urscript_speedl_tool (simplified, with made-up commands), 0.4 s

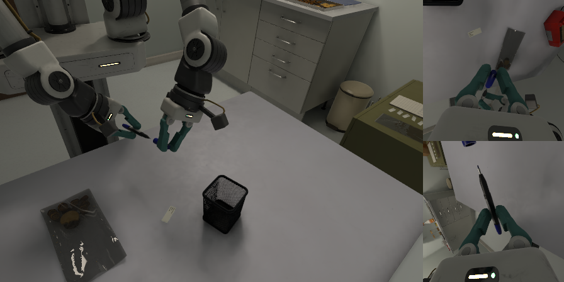R -163 392 490, 59 74 32, -41 62 -67, 8. L -65 357 404, -34 88 -33, -70 -48 -53, 10. Camera 551, 4 65 76, 100 -7 0

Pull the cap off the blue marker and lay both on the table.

right: speedl(in_tool([-0.039, 0.030, 0.048, -0.37, -0.15, 0.04]), a=5)
right: rq_move(255)
left: speedl(in_tool([-0.017, -0.089, 0.042, 0.27, -0.09, -0.09]), a=5)
left: rq_move(255)
